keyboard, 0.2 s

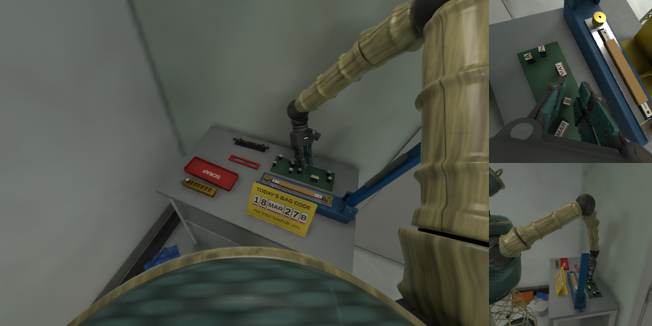R 265 643 557, 23 87 -44, -89 1 -45, 24. Base. Head -2 49. Camera 731, 0 76 65, 100 0 0

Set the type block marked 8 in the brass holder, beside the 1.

> a2 f9 s1
